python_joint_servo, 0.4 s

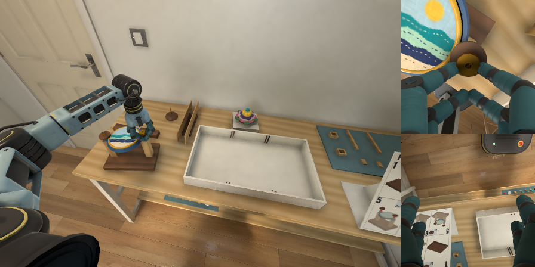R joints -32 83 61 131 -75 115 129, 308 -360 370, 0 0 -100, 0 100 0, 112, tips 19 -66 131, 19 66 131, -19 66 131, -19 -66 131. L joints 52 63 -50 86 -107 93 -24, 495 409 180, 0 0 -100, 75 -66 0, 19, tips 19 17 131, 19 -18 131, -19 -6 127, -19 6 127. Torso joints 779. Base. Head 20 46. Camera 128 27 681, 65 24 -72, 34 -94 0
right.servo_j([-0.550, 1.457, 1.057, 2.281, -1.301, 2.012, 2.257])
right.gripper.move(0.112)
right.move_thumb(0.019, -0.066, 0.131)
right.move_index(0.019, 0.066, 0.131)
right.move_middle(-0.019, 0.066, 0.131)
right.move_ring(-0.019, -0.066, 0.131)
left.servo_j([0.902, 1.100, -0.879, 1.503, -1.865, 1.626, -0.424])
left.gripper.move(0.019)
left.move_thumb(0.019, 0.017, 0.131)
left.move_index(0.019, -0.018, 0.131)
left.move_middle(-0.019, -0.006, 0.127)
left.move_ring(-0.019, 0.006, 0.127)
torso.move(0.779)
base.move(0.000, 0.000, 0.000)
head.move(0.350, 0.798)

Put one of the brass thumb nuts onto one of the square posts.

right.servo_j([-0.551, 1.458, 1.056, 2.280, -1.301, 2.011, 2.256])
left.servo_j([0.926, 1.154, -0.925, 1.488, -1.822, 1.594, -1.540])
left.gripper.move(0.004)
left.move_thumb(0.019, 0.006, 0.127)
left.move_index(0.019, 0.002, 0.123)
left.move_middle(-0.019, 0.000, 0.124)
left.move_ring(-0.019, 0.000, 0.124)
head.move(0.348, 0.799)
